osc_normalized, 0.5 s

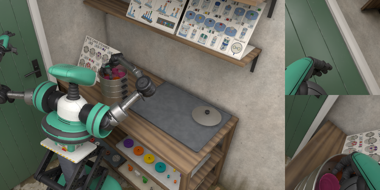R 456 37 1025, -1 -1 -100, 23 97 -1, 38, tips 15 11 124, 14 82 126, 6 44 73, -10 39 63, -22 40 58. L 150 471 1309, 72 30 -62, -45 -48 -75, 96, tips 15 12 123, 21 -106 124, 4 -106 125, -13 -107 122, -28 -104 102. Base. Camera -699 -896 2052, 68 38 -63, 49 -87 0

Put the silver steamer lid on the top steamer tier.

[0.223, -0.353, 0.339, 0.004, 0.039, -0.305, 0.23, 0.001, 0.007, 0.000, 0.000, 0.000, 0.000, 0.000, 0.000, 0.000, 0.000, 0.004, 0.007, 0.007, -0.011, 0.009, 0.000, 0.000, 0.000, 0.000, 0.000, 0.000, -1.00, 0.000, 0.000, 0.000, 0.000, 0.000, 0.000, 0.000, 0.000, 0.000, 0.000, 0.000, 0.000, 0.000, 0.000, 0.000, 0.000, 0.000, 0.000]
